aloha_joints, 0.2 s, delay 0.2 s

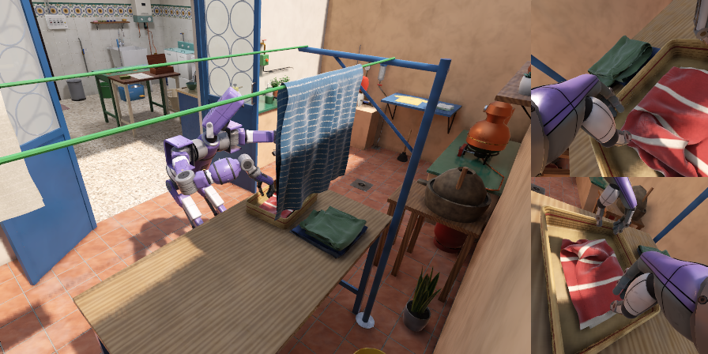R joints 126 34 -73 96 85 -70 10, 577 -24 123, 1 0 -100, 62 79 0, 11, tips 15 34 124, 21 60 125, 4 60 126, -12 61 122. L joints 125 51 -74 103 67 -74 41, 614 180 118, 5 -1 -100, -98 20 -5, 35, tips 15 -22 124, 21 -72 126, 4 -72 126, -13 -72 122. Torso joints 263. Base. Camera 1448 -1046 995, -56 66 -50, 75 66 4
[2.184, 0.898, -1.300, 1.802, 1.165, -1.287, 0.715, 0.37, 0.015, -0.022, 0.124, 0.021, -0.072, 0.126, 0.004, -0.072, 0.126, -0.013, -0.072, 0.122, 2.196, 0.599, -1.283, 1.678, 1.475, -1.217, 0.175, 0.12, 0.015, 0.034, 0.124, 0.021, 0.060, 0.125, 0.004, 0.060, 0.126, -0.012, 0.061, 0.122, 0.263, 0.000, 0.000, 0.000]

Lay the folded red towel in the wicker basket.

[2.184, 0.977, -1.268, 1.853, 1.190, -1.261, 0.675, 0.44, 0.015, -0.018, 0.124, 0.021, -0.076, 0.126, 0.004, -0.076, 0.126, -0.013, -0.077, 0.122, 2.181, 0.517, -1.262, 1.589, 1.555, -1.228, -0.005, 0.20, 0.015, 0.030, 0.124, 0.021, 0.063, 0.125, 0.004, 0.064, 0.125, -0.012, 0.065, 0.122, 0.263, 0.000, 0.000, 0.000]
